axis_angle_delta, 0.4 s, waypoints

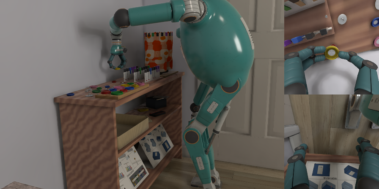R 107 -232 265, 0 1 -100, -3 100 1, 126, tips 0 -75 146, 12 74 147, -12 74 147. L 538 91 808, 3 -1 -100, 42 91 1, 30, tips 0 25 129, 12 -22 131, -12 -22 131. Base. Camera -175 1651 995, 33 -92 -20, -94 -33 -3

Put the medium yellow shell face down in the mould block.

right position: 0.0 0.0 0.0; index: 0.0 0.0 0.0; middle: 0.0 0.0 0.0
left position: -8.8 13.3 0.9; rotation: 0.15 0.31 -0.94 3.3; gripper: 1.5; thumb: 0.0 -0.4 -0.2; index: 0.0 0.3 -0.1; middle: 0.0 0.5 -0.2
base: 0.0 0.0 0.0
